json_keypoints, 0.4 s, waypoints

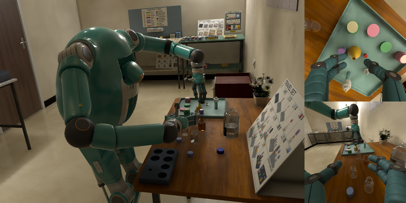R 387 -61 130, 1 99 -16, 100 -1 -1, 63, tips 0 -40 145, 12 39 147, -12 39 147. L 397 309 81, 1 0 -100, -59 81 -1, 40, tips 0 29 145, 12 -28 147, -12 -28 147. Base. Camera 627 -1092 587, -32 88 -34, 95 31 -8
{"right": {"points": [386.2, -179.7, 148.6, 346.1, -60.7, 130.2, 428.6, -61.6, 129.6], "thumb": [0.0, -40.4, 145.3], "index": [11.5, 39.3, 146.6], "middle": [-11.5, 39.3, 146.6]}, "left": {"points": [395.4, 309.9, 201.3, 378.9, 333.8, 81.0, 414.3, 284.9, 81.6], "thumb": [0.0, 29.3, 145.4], "index": [11.5, -28.2, 146.7], "middle": [-11.5, -28.0, 146.7]}, "base": [0.0, 0.0, 0.000]}

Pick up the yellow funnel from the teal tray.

{"right": {"points": [386.2, -179.9, 148.7, 346.1, -60.9, 130.3, 428.7, -61.8, 129.7], "thumb": [0.0, -40.2, 145.3], "index": [11.5, 39.0, 146.6], "middle": [-11.5, 39.7, 146.6]}, "left": {"points": [396.6, 309.8, 188.0, 382.4, 331.3, 67.9, 413.0, 289.2, 68.0], "thumb": [0.0, 22.3, 145.4], "index": [11.5, -23.7, 146.7], "middle": [-11.5, -23.5, 146.7]}, "base": [-0.2, 0.0, 0.000]}
